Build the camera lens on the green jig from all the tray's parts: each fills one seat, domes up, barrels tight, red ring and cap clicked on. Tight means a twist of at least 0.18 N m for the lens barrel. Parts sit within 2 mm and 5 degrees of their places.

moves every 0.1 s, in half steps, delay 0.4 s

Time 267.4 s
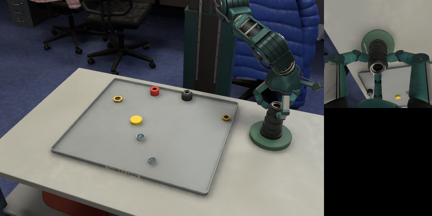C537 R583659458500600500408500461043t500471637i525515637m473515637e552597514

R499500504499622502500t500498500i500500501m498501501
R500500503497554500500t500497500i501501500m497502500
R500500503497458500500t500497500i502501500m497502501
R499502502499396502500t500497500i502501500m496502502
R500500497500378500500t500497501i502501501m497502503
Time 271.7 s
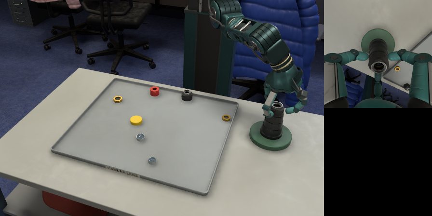C537 R583659459499600500403499526051t500466639i530517638m471517638e550608525

R500500500500566500500
R499500502500610500500t500501500i500500499m501499499
R499500504500622500500t500503500i498499499m503498499
R499500504500626500500t500507498i492496496m508495496
R500500503500624500500t500507497i491495495m508495495
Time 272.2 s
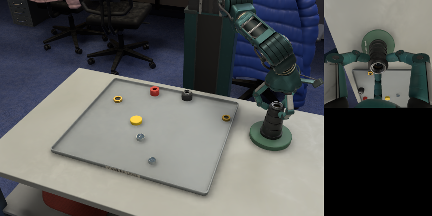C537 R583659458500600500420500441043t500471636i525515637m473516637e553594512

R500502503500624500500t500502499i496498499m502499499
R500500503499614502500t500498500i501500500m497501501
R500500503497536500500t500497500i502501500m497502501
R500500503497442500500t500497500i502501500m496502501
R498502499499388502500t500497500i502501500m496502502
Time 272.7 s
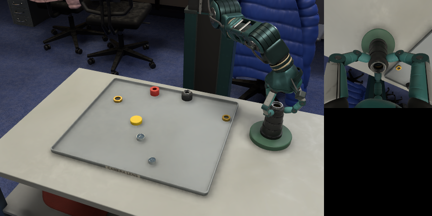C537 R583659458500600501409499540040t500473636i525514637m475514636e550610528

R501500496500376500500t500497501i502501501m497502502
R501500496500374500500t500498502i502501502
R501498496498376499500t500502500i498499500m502499498
R501498498501380498500t500506499i496498499m505497498
R501498498501386498500
